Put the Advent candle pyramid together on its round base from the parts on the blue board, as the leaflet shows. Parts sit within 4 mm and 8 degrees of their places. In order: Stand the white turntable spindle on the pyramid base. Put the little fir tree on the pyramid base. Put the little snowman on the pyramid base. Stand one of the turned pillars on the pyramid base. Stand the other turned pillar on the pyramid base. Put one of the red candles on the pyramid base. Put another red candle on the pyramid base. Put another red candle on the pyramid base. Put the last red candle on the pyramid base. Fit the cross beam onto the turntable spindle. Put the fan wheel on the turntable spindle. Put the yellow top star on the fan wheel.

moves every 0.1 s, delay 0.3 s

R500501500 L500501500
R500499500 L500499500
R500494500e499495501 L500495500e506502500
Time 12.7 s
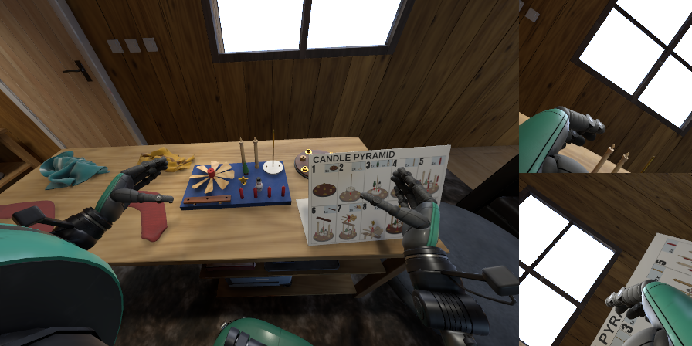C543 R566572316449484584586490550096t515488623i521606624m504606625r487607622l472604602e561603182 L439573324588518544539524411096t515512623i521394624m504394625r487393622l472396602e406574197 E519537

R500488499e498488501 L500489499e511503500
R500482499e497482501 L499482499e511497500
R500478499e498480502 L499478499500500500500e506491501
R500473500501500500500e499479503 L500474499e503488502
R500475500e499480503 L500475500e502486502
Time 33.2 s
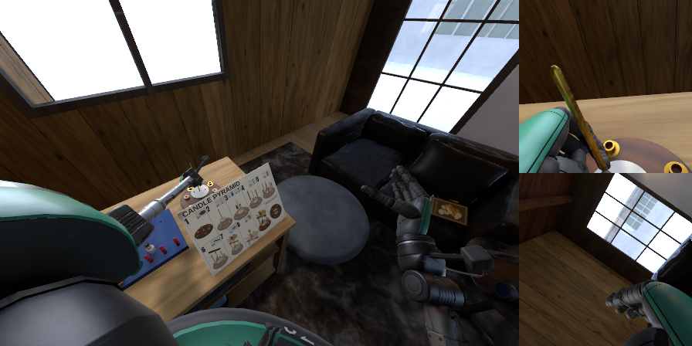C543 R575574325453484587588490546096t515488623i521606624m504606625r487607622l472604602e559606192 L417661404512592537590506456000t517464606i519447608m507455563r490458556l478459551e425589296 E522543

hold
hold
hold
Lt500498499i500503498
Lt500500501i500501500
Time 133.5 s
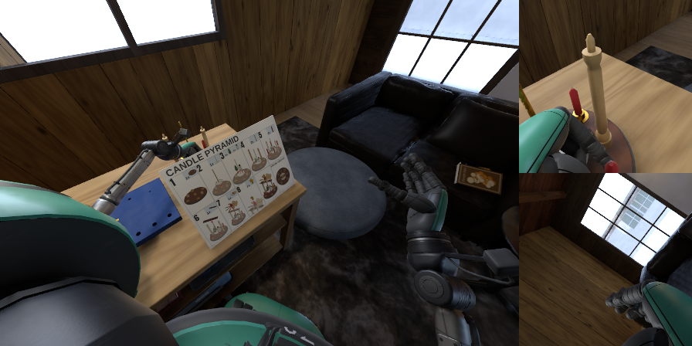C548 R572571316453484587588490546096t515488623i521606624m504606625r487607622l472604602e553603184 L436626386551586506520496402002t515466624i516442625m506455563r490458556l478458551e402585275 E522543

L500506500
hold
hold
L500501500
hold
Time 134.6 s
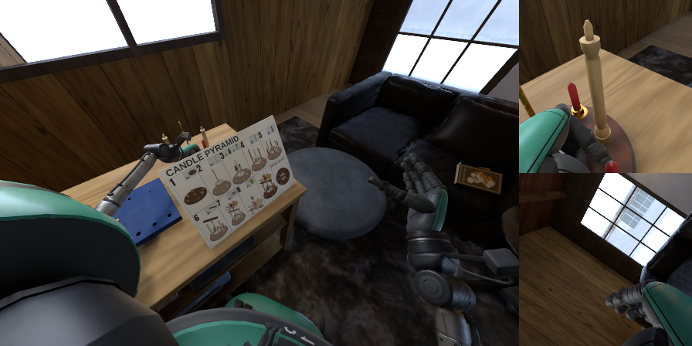C548 R572571316453484587588490546096t515488623i521606624m504606625r487607622l472604602e553603184 L436629386551586506520496402004t515467624i516441625m506455563r490458556l478458551e403586275 E522543

Lt500505500i499494500m500500502r500500501l500501501
Lr500502503
Lt500503500m500501507r500501506l501502505
Lm500501504r500501504l500501503
L499499500i500499500m500501507r500500503l501501506
L494491499m500500505r500500502
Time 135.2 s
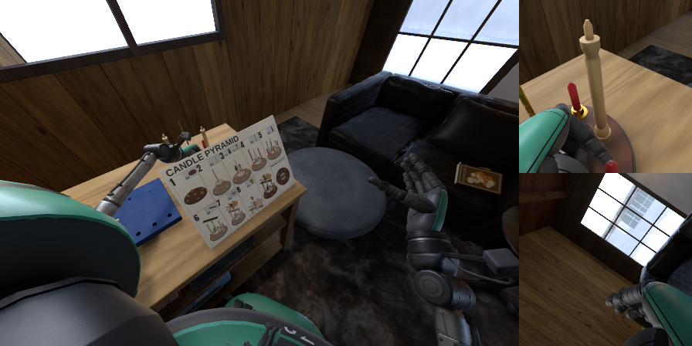C548 R572571316453484587588490546096t515488623i521606624m504606625r487607622l472604602e553603184 L436629386551586506519496402012t515472624i515435625m506455564r491460558l478459552e403586275 E522543

L488482498m500500505l501501504
L482476494499499503500r500500502l500500502
L477475487497497506500t500503500i500497500r500500502l500500501
L471481476495494510500t500506500i500494500
L465489466494492514500r499500502
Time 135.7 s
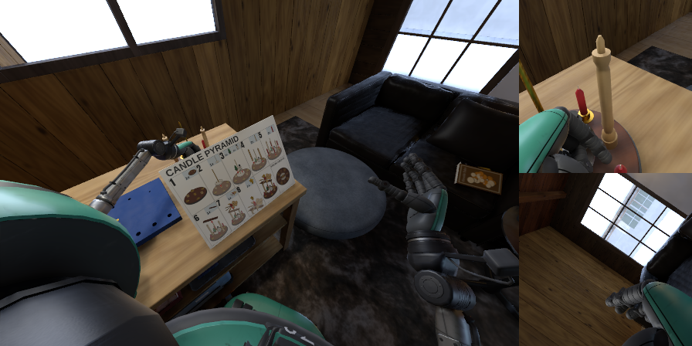C548 R572571316453484587588490546096t515488623i521606624m504606625r487607622l472604602e553603184 L433624385551586506520496402013t515473624i515433626m507457573r491460563l479461559e401584274 E522543

L463494460494492515500
L462497458493492515500
L462500457493492515500
L463501457493492514500
L463502457494493514500
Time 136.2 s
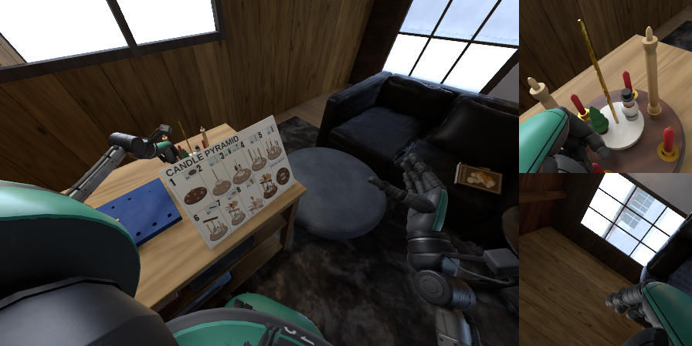C548 R572571316453484587588490546096t515488623i521606624m504606625r487607622l472604602e553603184 L416616370531595504533493406021t515478624i515428626m507457574r490460566l479461559e391577263 E522543

L463503457493493514500
L462504456493492514500
L462505456493492514500e499493468
L463506456493492514500e500491468
L464506457494492514500e502491469
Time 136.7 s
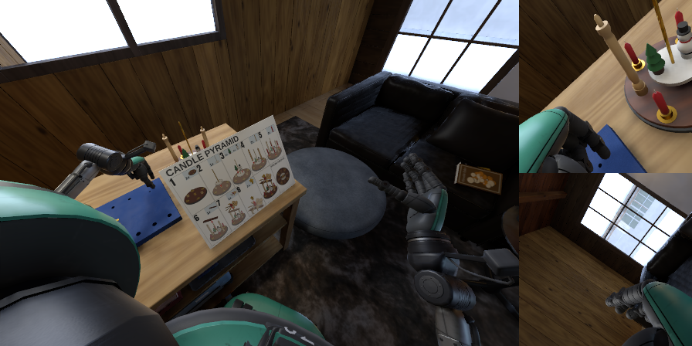C548 R572571316453484587588490546096t515488623i521606624m504606625r487607622l472604602e553603184 L396616347507600496547493412021t515479624i515428626m507457574r490460566l479461559e388576245 E522543

L465506460494493514500e503491472
L468507464494493513500
L476506473495495510500e507501483
L484506482497496507500e510508489
L492505491498498504500e507508495
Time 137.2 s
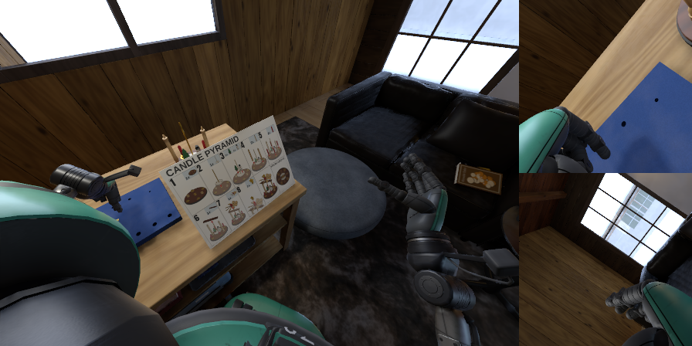C547 R572571316453484587588490546096t515488623i521606624m504606625r487607622l472604602e553603184 L377618325484598485559498420021t515479624i515428626m507457574r490460566l479461559e389572228 E522543

hold
hold
hold
R500501500 L500500500
R500497500e497497502 L500497500e506505500
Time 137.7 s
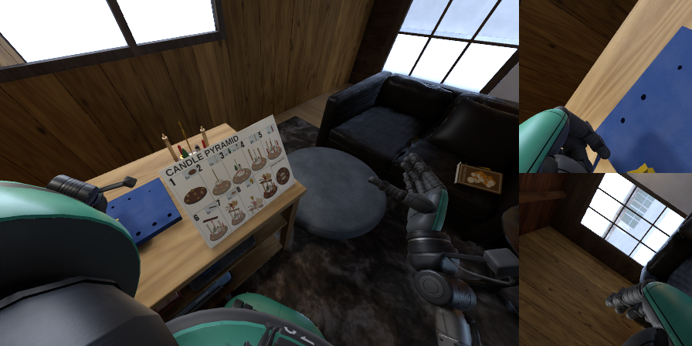C548 R572571316453484587588490546096t515488623i521606624m504606625r487607622l472604602e553603184 L371620318476595480563500423021t515479624i515428626m507457574r490460566l479461559e393574223 E522543

R500490500e497490502 L500491500e513509500
R500481499e497483502 L501484500e517506501
R500477499e495480503 L501478500e516500503
R500473499e492479505 L500473500e514497504
R500476500e493479504 L500475500e511493504
R500479500e496479503 L500479500e509490503
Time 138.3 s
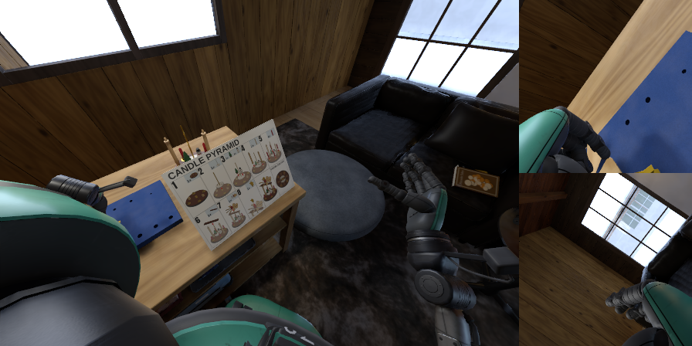C547 R572570318453484587588490546096t515488623i521606624m504606625r487607622l472604602e553603186 L371619320476595481563500423021t515479624i515428626m507457574r490460566l479461559e399582225 E522543

R500482500e497479502 L500481500500500500500e508488503
R500480500e496479502 L500480500e508488503
R500480500e497479502 L500480500e508487504
R501481500e497479502 L500480500e508487504
R501482500e497479502 L501481500e509487504
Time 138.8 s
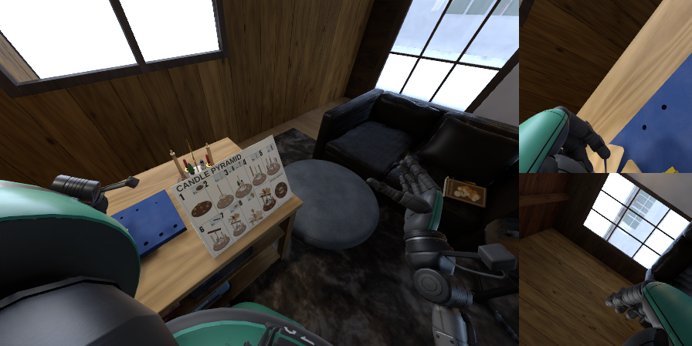C545 R573570321453484587588490546096t515488623i521606624m504606625r487607622l472604602e553606190 L373619323476595481563500423021t515479624i515428626m507457574r490460566l479461559e405590230 E522543

R501483500e498479502 L500482500e510487504
R500483500e498479501 L500483500e512488505
R500487500e500478500 L500486500e513488505
R500493501e501484500 L500493500e514494505
Re500493501 L500499500e510500505
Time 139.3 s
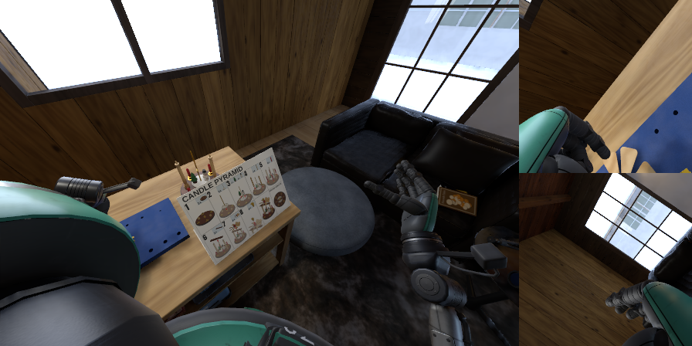C544 R575572324453484587588490546096t515488623i521606624m504606625r487607622l472604602e553606193 L374620326476595481563500422021t515479624i515428626m507457574r490460566l479461559e412596234 E522543

Le504503503
hold
hold
hold
Lt500501500i500498500m500500501
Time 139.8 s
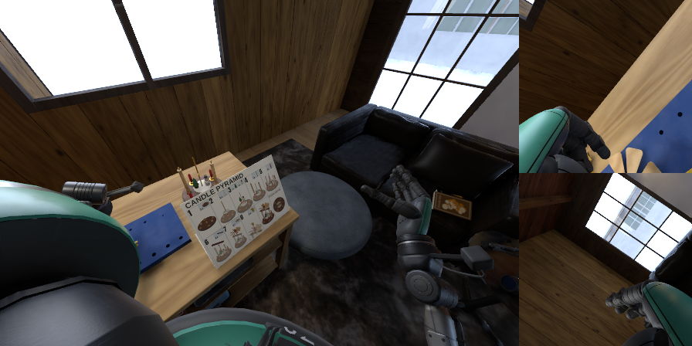C543 R575575325453484587588490546096t515488623i521606624m504606625r487607622l472604602e555607193 L374623327476595481563500423021t515479624i515428626m507457574r490460566l479461559e417600236 E522543

Lt500508502i501490502m499499512
Lt500520502i503480502m498488533
Lt500528499i505474499m499458547
Lt501525497i506477496m500446538
Li506486497m502452518
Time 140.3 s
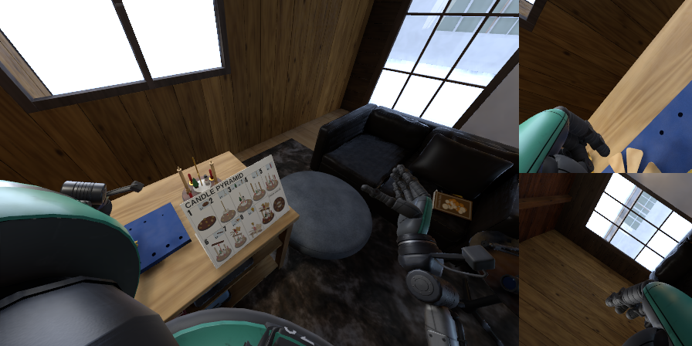C543 R575574324453484587588490546096t515488623i521606624m504606625r487607622l472604602e555607193 L374623327476595481563500423036t514487626i516417628m506456588r490460566l479461559e417600236 E522543

Lm501473502
Lm501488499
hold
L500502499t500493501i500506501m500503500
L501509494t500488501i500511501m500510500
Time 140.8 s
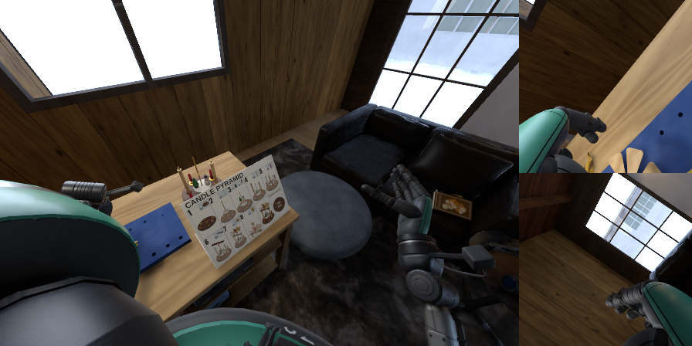C543 R575574324453484587588490546096t515488623i521606624m504606625r487607622l472604602e555607193 L374623327476595481563500423096t515512623i524394624m506397626r490460566l479461559e417600236 E522543

L501518487t499484501i500515501m500512500
L501529479t499487500i500513500m500512500e499491471
L501538472t500487500i500512500m500512500e488479461
L501543469t500486500i500512500m500512500e484473460
L500544468500500500500t500486500i500512500m500512500e488475466
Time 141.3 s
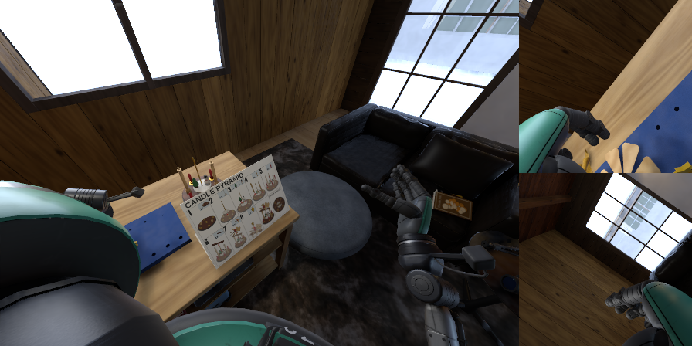C543 R575574324453484587588490546096t515488623i521606624m504606625r487607622l472604602e555607193 L374627323476595481563500423077t515498624i524407625m506405625r490460566l479461559e419600233 E522543

L500546469t500494500i500511500m500512500e493480473
L500546471t500498500i500505500m500505500e503488480
L498543476t500498500i500504500m500505500e509496487
L497540480m500503500e510500492
L497532487500500501500t500498500m500502500e501499497
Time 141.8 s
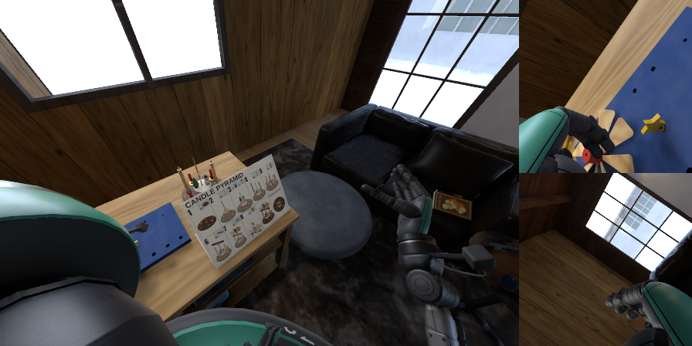C543 R575574324453484587588490546096t515488623i521606624m504606625r487607622l472604602e555607193 L375650308476595480563500422042t515481624i524426625m506424625r490460566l479461559e414589216 E522543

L497522493t501492499i499505499m500505499r500500498l500500499e492495500
L497512497t500499500i500501500m500501500r501500500l500501500e490494500
Li500499500
Lr500500501l500500501
hold
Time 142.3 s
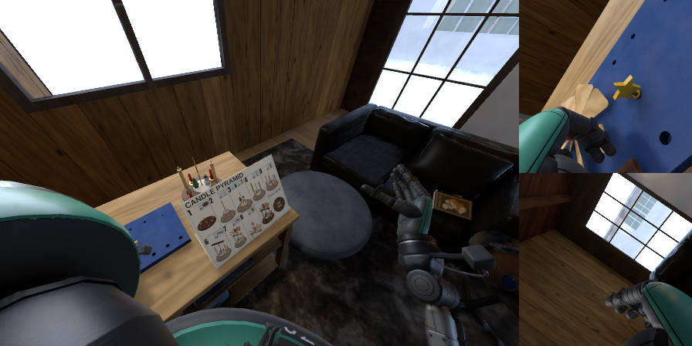C543 R575574324453484587588490546096t515488623i521606624m504606625r487607622l472604602e555607193 L373666300475595480563500423032t515477624i523430625m506429625r490460565l479461559e416588213 E522543

hold
hold
L499508499
L498514498500499499500e496498502
L498516498e492496503
L498513498t500497500i500502500m500503500e491495502
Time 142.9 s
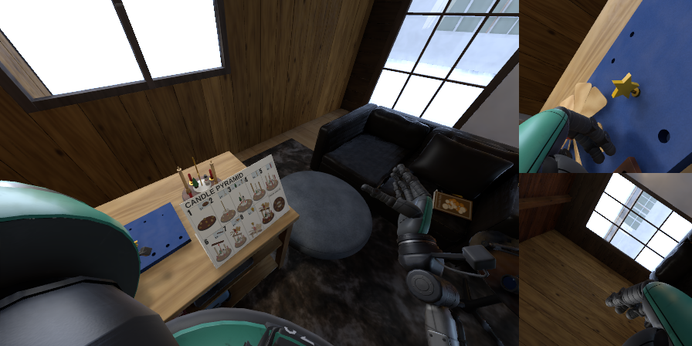C543 R575574324453484587588490546096t515488623i521606624m504606625r487607622l472604602e555607193 L373666300475595480563500422036t515479624i524428625m506428625r490460566l478461560e415587213 E522543

L498509498t500494500i500505500m500505500e495497500
L499505499e498498499
L500503500t500495500i500505500m500505500e499498499
Lt500496500i500505500m500505500
Lt500496500i500505500m500505500
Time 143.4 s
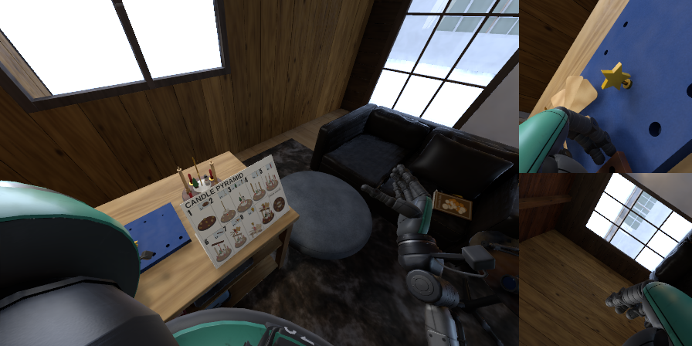C543 R575574324453484587588490546096t515488623i521606624m504606625r487607622l472604602e555607193 L372672299476595480564500423031t515476624i524430625m506430625r490460566l478461560e413587214 E522543

Lt500496499i500501500m500502499
Lt501488497i499504499m500504498r500499498l501500498
Lt502480493i499507497m500508496r500500497
L500500500t502478493i499510497m499510496l501500497
L503492502501500500500i499511497m499511496r500500497
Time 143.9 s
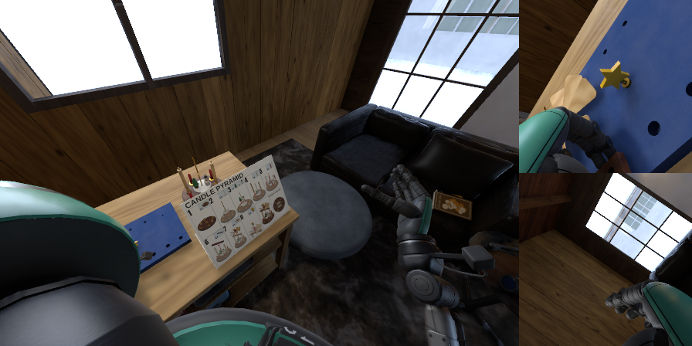C543 R575574325453484587588490546096t515488623i521606624m504606625r487607622l472604602e555607193 L372672299476595480564500423023t515473625i524435626m506435626r490460566l478461560e413587215 E522543

L509482505501501500500r500500497l501500497
L520474513502502500500r500500497
L529470521504503500500r500500497l500500498
L533469529505504500500t502479493r500499497l500500498
L533470534505505500500e497503507
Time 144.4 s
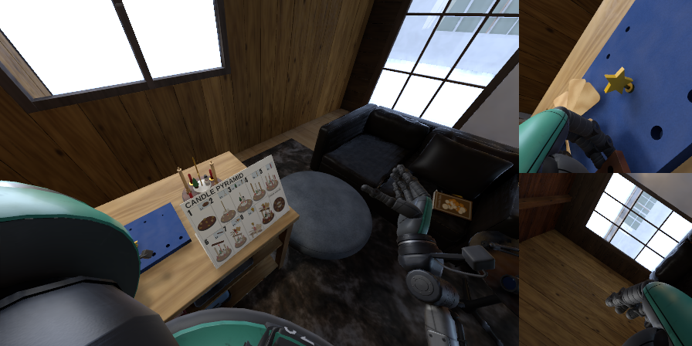C543 R575574324453484587588490546096t515488623i521606624m504606625r487607622l472604602e555607193 L374669300476595481563501423021t515471624i524435625m506435625r490460562l479461556e413586213 E522543

L531471537505506500500r500499498l500499498e493505513
L530472539505507500500e493508518
L529474540504507500500e494511523
L528475542504506501500r499499499l500499499e495512529
L528476543503506501500e495513535
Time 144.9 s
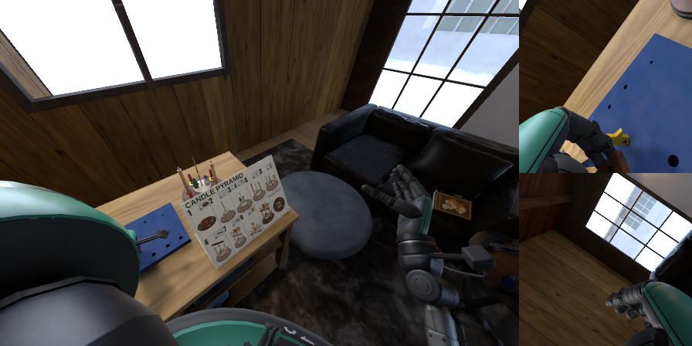C543 R575574325453484587588490546096t515488623i521606624m504606625r487607622l472604602e555607193 L389653315475596491557507418021t515471624i524435625m506435625r490459558l479460553e413588216 E522543

L527477544502505501500e496513540
L526478545502505501500r500499499l500499499e497512544
L525478546501505501500
L525479547500505501500
L525480548500505501500
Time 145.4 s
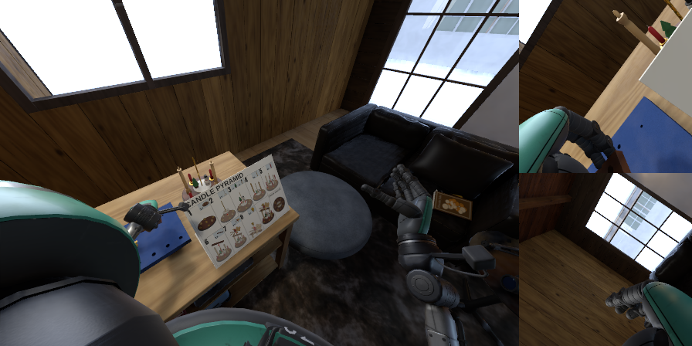C543 R575574324453484587588490546096t515488623i521606624m504606625r487607622l472604602e555607193 L404639337473596500548513413021t515471624i524435625m506435625r490458557l478459552e411595231 E522543

L525481549499504501500
L524481549499503501500
L524482549498503502500
L524483550497504502500
L523483551497503501500
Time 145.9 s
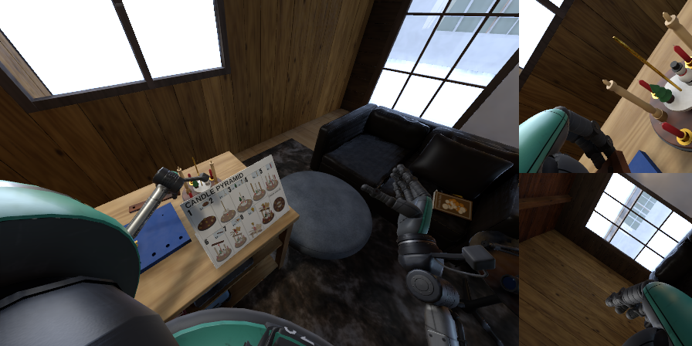C543 R575574324453484587588490546096t515488623i521606624m504606625r487607622l472604602e555607193 L416628361471596502540514410021t515471624i524435625m506435625r490458556l478458551e413599258 E522543

L523484551497503501500
L523487551496502502500
L523488551495502502500
L522491549494502502500
L520495544495503501500
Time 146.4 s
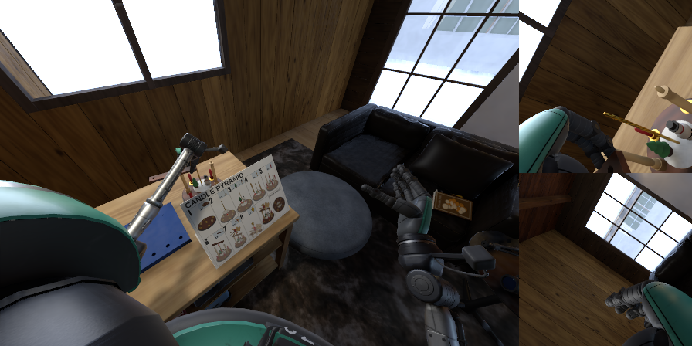C543 R575574324453484587588490545096t515488623i521606624m504606625r487607622l472604602e554607193 L428618387468595498536510407021t515471624i524435625m506435625r490458556l478458551e424595287 E522543

L515501530497502501500
L510506516498502501500
L505508506
hold
hold
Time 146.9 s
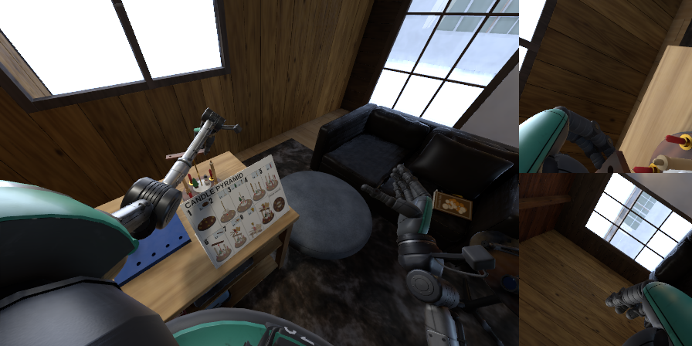C543 R575574324453484587588490545096t515488623i521606624m504606625r487607622l472604602e554607192 L437614410465593489533501406021t515471624i524435625m506435625r490458556l478458551e440579310 E522543

hold
hold
L500503500501500499500
L500505500502499498500
L499507500502499498500i498512496r500499500
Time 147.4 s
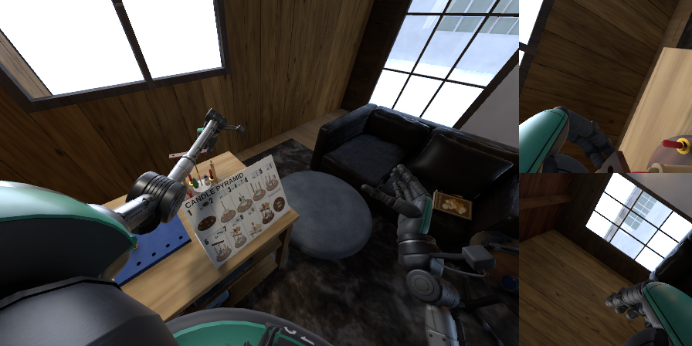C543 R575574324453484587588490546096t515488623i521606624m504606625r487607622l472604602e555607193 L438616412464593489532501405021t515471624i524435625m506435625r490458556l478458551e442578311 E522543

L499507500502499499500
L500506500
L500505501
L500504501
L500503500
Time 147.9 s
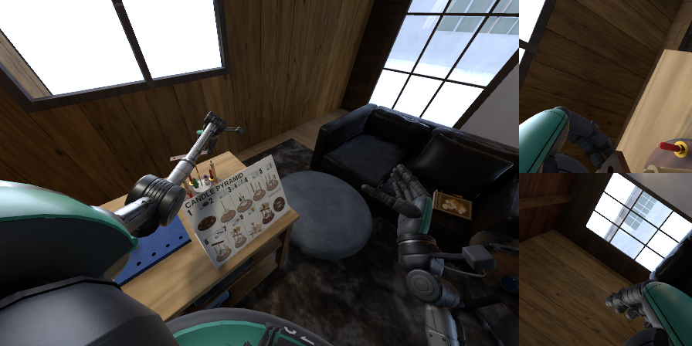C543 R575574324453484587588490546096t515488623i521606624m504606625r487607622l472604602e555607193 L438618412467594491533503406020t515471624i524435625m506435625r490457556l478458551e442579310 E522543

L501503500
L500504500
L500505500
L500506500
L500507500
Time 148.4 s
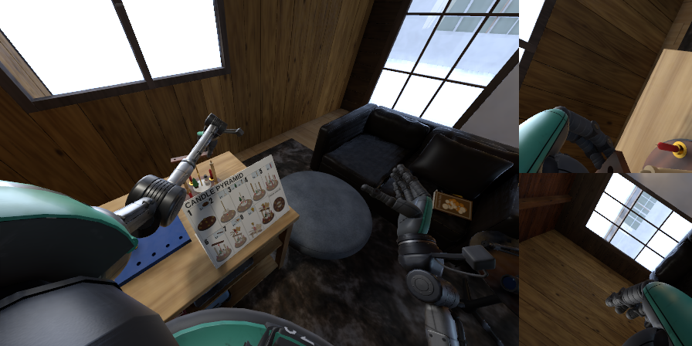C543 R575574324453484587588490546096t515488623i521606624m504606625r487607622l472604602e555607193 L438619412467594491533503406020t515471624i524435625m506435625r490457556l478458551e442579310 E522543

L500507500
L500507500
L500506500
L500506500
L500507500
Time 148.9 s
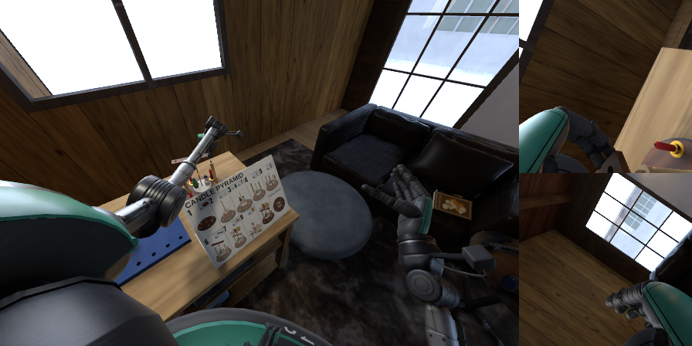C543 R575574324453484587588490546096t515488623i521606624m504606625r487607622l472604602e555607193 L438622412467594491533503406020t515471624i524435625m506435625r490457556l478458551e442580310 E522543

L500507500
L500507500
L500507500
L500506500
L500504500
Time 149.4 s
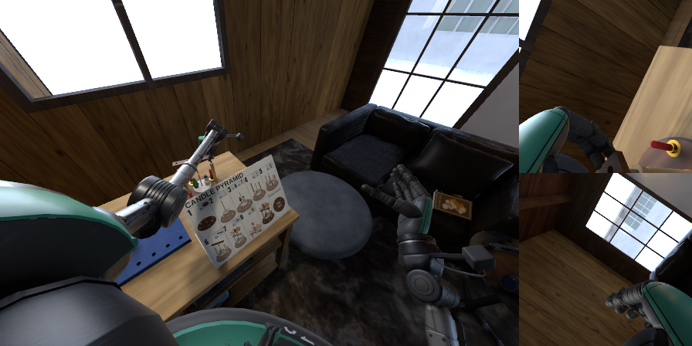C543 R575574324453484587588490546096t515488623i521606624m504606625r487607622l472604602e555607193 L438625412466594491533503406020t515471624i524435625m506435625r490457556l478458551e443580310 E522543

hold
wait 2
L500502500
L500504500
L500505500
L500504500
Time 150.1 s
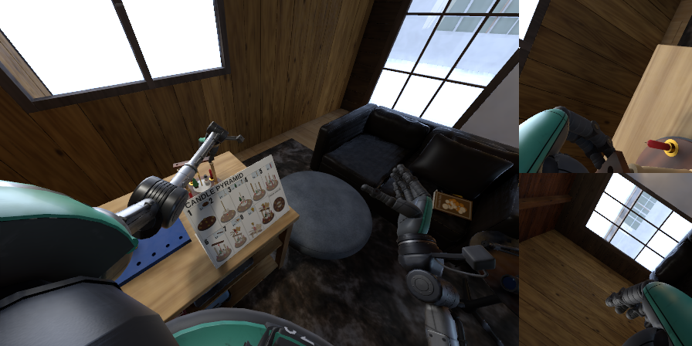C543 R575574324453484587588490546096t515488623i521606624m504606625r487607622l472604602e555607193 L438627412466594491533503406020t515471624i524435625m506435625r490457556l478458551e443580310 E522543

L500503501
hold
L501503500
L501503500
L500505500
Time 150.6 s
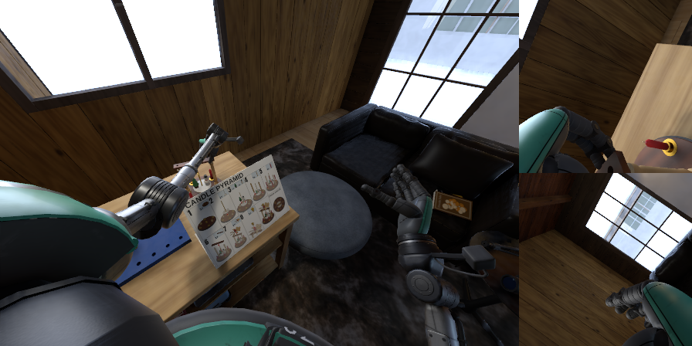C543 R575574324453484587588490546096t515488623i521606624m504606625r487607622l472604602e555607193 L438628412466594491533503406020t515471624i524435625m506435625r490457556l478458551e443580310 E522543

L500505500
L500506500
L500506500
L500506500
L500506500
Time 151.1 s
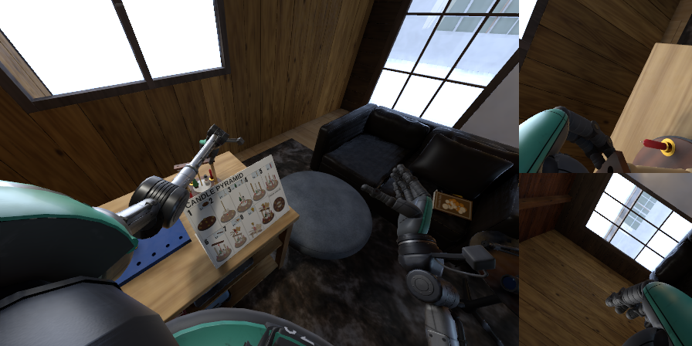C543 R575574324453484587588490546096t515488623i521606624m504606625r487607622l472604602e555607193 L438630412466594491533503406020t515471624i524435625m506435625r490457556l478458551e444580310 E522543

L500505500
hold
L500502501
hold
hold
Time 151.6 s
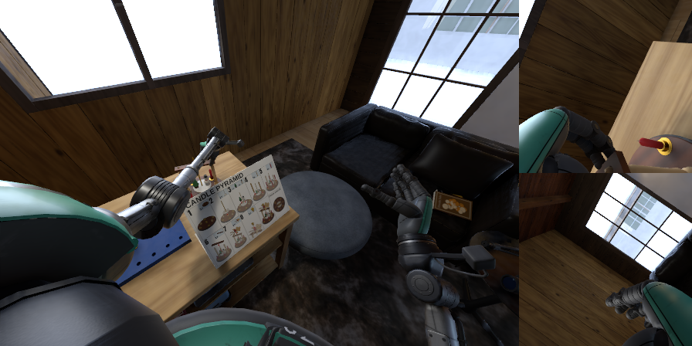C543 R575574324453484587588490546096t515488623i521606624m504606625r487607622l472604602e555607193 L438632412466594491533503406020t515471624i524435625m506435625r490457556l478458551e444580310 E522543

hold
Lt501490497i499506498m500506498
Lt500501500i500501500m500501500
Li500499500m500499500
Lt500501500i500498500m500498500
Lt500501500i500497500m500497500
Lt500502500i500497500m500497500
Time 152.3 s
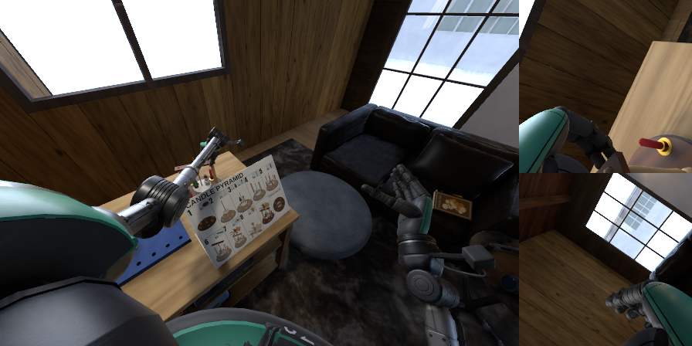C543 R575574324453484587588490546096t515488623i521606624m504606625r487607622l472604602e555607193 L438633412466594491533503406023t515473624i524435625m506435626r490457556l478458551e444580310 E522543

Lt500506500i500494500m500495500r500502503l500501503
Lt500505500i500496500r500501503
Li500497500r500502506l501502506
Lr500500504l501501503
L502495501r500501503l500500503
L506486502r500500502l500500502
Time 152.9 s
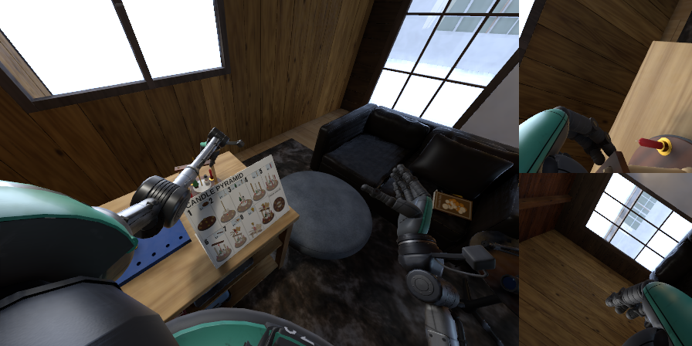C543 R575574324453484587588490546096t515488623i521606624m504606625r487607622l472604602e555607193 L438633412466594491533503406034t514478624i524429625m506429626r490458558l478459553e444580310 E522543

L510478494501497500500r500500502
L511477478503492498500r500500502
L504483463506487497500t501502500i500497500m500497500r500500502l501500501e481526475
L490491454507483497500
L477498452507482497500i500498500r500501501
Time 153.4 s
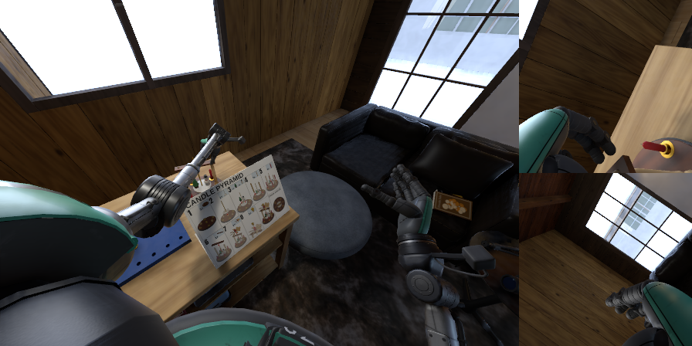C543 R575574324453484587588490546096t515488623i521606624m504606625r487607622l472604602e555607193 L440627411467594491534504406036t514479624i524428625m506428626r490459563l478460558e444580309 E522543

L469503453507482496500t500501500r500501501l500501501
L464506455507483496500
L461508456506483496500
L460510457506483497500
L459511458506483497500
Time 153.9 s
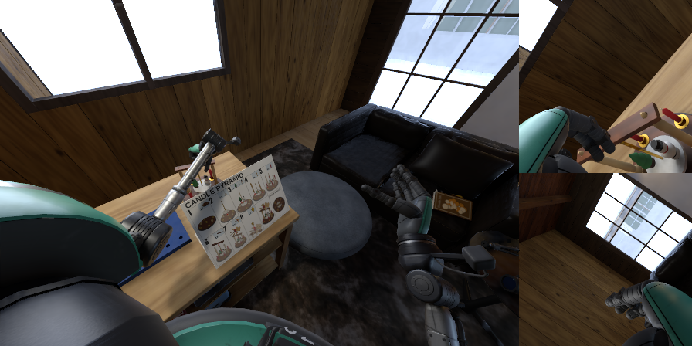C543 R575574325453484587588490546096t515488623i521606624m504606625r487607622l472604602e555607193 L435622390474597496559512420041t515481624i524425625m506425626r490460566l479460559e433594292 E522543

L459512459506484497500
L458513460506485497500
L457513461507485498500e487503460
L457514462507484497500e489501461
L457514463506484497500
